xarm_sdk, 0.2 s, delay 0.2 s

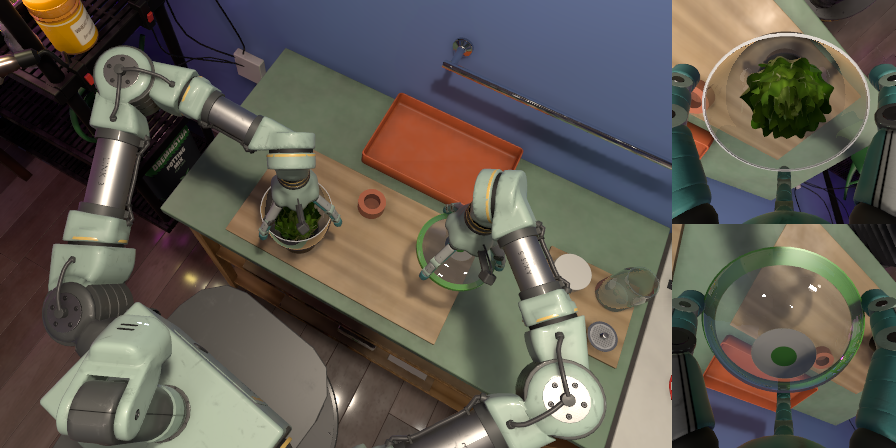R 544 -180 220, 0 0 -100, -26 97 0, 142, tips 0 -85 145, 74 41 145, -73 41 146. L 431 132 166, 0 0 -100, -98 18 0, 142, tips 0 90 142, 78 -45 142, -78 -44 142. Base. Camera 148 -160 1070, 31 21 -92, 62 -79 3
right.set_servo_cartesian([543.7, -179.8, 219.8, 179.8, 0.0, -164.9])
right.set_gripper_position(850)
right.move_thumb(0.0, -85.4, 144.7)
right.move_index(73.9, 41.0, 144.6)
right.move_middle(-72.7, 41.3, 145.7)
left.set_servo_cartesian([431.2, 132.0, 166.2, 180.0, 0.3, -100.2])
left.set_gripper_position(850)
left.move_thumb(0.0, 90.1, 141.9)
left.move_index(77.8, -44.6, 142.1)
left.move_middle(-77.6, -44.5, 142.1)
base.move(0.0, 0.0, 0.0)

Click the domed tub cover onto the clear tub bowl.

right.set_servo_cartesian([543.6, -179.8, 219.8, 179.7, 0.1, -164.9])
right.set_gripper_position(828)
right.move_thumb(0.0, -83.9, 145.3)
right.move_index(71.5, 40.4, 145.7)
right.move_middle(-69.9, 39.8, 146.9)
left.set_servo_cartesian([429.5, 132.7, 168.7, 180.1, 0.0, -55.1])
left.move_thumb(0.0, 90.3, 141.7)
left.move_index(78.3, -45.0, 141.8)
left.move_middle(-78.3, -44.7, 141.6)
base.move(-0.1, 0.2, 0.0)
